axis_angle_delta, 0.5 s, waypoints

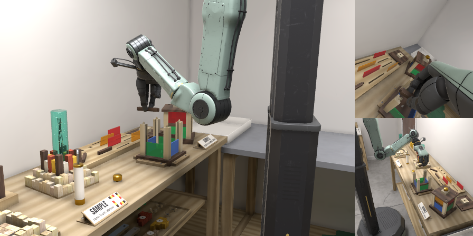R 385 -294 200, 1 -3 -100, -8 -100 3, 8, tips 20 42 149, 30 69 150, 8 69 149, -13 51 68. Base. Camera -4 1083 467, 19 -96 -21, -98 -19 1

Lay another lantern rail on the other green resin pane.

position: -3.0 0.1 -4.2; rotation: -0.01 0.09 -1.00 10.4; gripper: 0.0; thumb: 0.2 1.8 -0.6; index: -0.2 -0.9 -0.3; middle: -0.1 -0.7 -0.3; ring: 0.0 0.0 0.0
base: 0.0 0.0 0.0
